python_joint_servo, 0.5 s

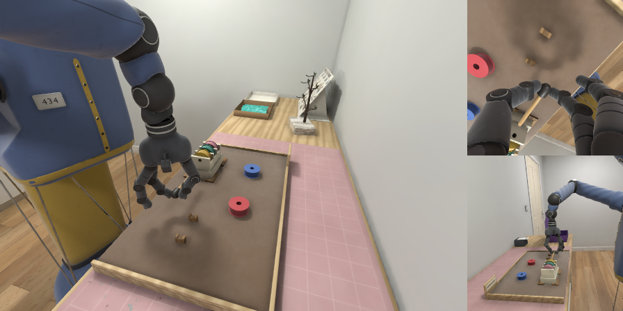R joints 114 24 -105 125 -68 15 -35, 573 14 91, -2 9 -100, -69 -72 -5, 39, tips 0 -18 177, 15 68 178, -15 17 181. Torso joints 564. Camera 934 -269 455, -48 73 -49, 83 56 3
arm.servo_j([1.995, 0.422, -1.841, 2.183, -1.182, 0.265, -0.614])
arm.gripper.move(0.039)
arm.move_thumb(0.000, -0.018, 0.177)
arm.move_index(0.015, 0.068, 0.178)
arm.move_middle(-0.015, 0.017, 0.181)
torso.move(0.564)

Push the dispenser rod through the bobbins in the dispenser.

arm.servo_j([1.985, 0.378, -1.814, 2.189, -1.177, 0.264, -0.557])
arm.gripper.move(0.024)
arm.move_thumb(0.000, -0.009, 0.173)
arm.move_middle(-0.015, 0.004, 0.176)
